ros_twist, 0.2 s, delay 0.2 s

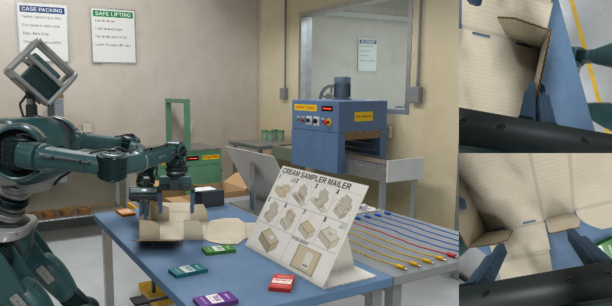R 524 -73 910, 0 -1 -100, 100 -9 0, 99. L 401 23 851, -4 -38 -93, -99 10 0, 3. Base. Camera 573 -1798 1327, 8 99 -13, 100 -8 -1

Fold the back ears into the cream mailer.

right_twist: {linear: {x: 0.049, y: -0.006, z: -0.161}, angular: {x: 0.00, y: 0.00, z: 0.00}}
right_gripper: {position: 0.099}
left_twist: {linear: {x: 0.000, y: 0.000, z: 0.000}, angular: {x: 0.00, y: 0.00, z: 0.00}}
left_gripper: {position: 0.000}
cmd_vel: {linear: {x: 0.000, y: 0.000}, angular: {z: 0.00}}
